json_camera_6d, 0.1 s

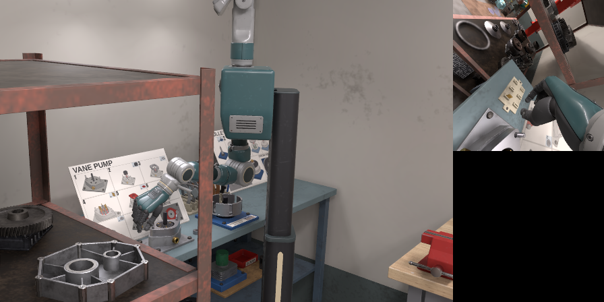R -268 249 1604, -34 88 32, -59 7 -80, 6, tips 15 32 124, 15 62 125, 7 43 74, -10 41 66, -21 39 59. Base. Camera 706, 3 -97 -23
{"arm": {"position": [-0.268, 0.249, 1.604], "rotation": [0.730, 0.465, -0.501, -0.593, 0.065, -0.803], "gripper": 0.006, "thumb": [0.015, 0.032, 0.124], "index": [0.015, 0.062, 0.125], "middle": [0.007, 0.043, 0.074], "ring": [-0.010, 0.041, 0.066], "little": [-0.021, 0.039, 0.059]}, "base": [0.000, 0.000, 0.000]}

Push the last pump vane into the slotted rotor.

{"arm": {"position": [-0.274, 0.278, 1.587], "rotation": [0.663, 0.502, -0.555, -0.668, 0.064, -0.741], "gripper": 0.006, "thumb": [0.015, 0.031, 0.124], "index": [0.016, 0.062, 0.125], "middle": [0.007, 0.043, 0.074], "ring": [-0.010, 0.041, 0.066], "little": [-0.021, 0.039, 0.059]}, "base": [0.000, 0.000, 0.000]}
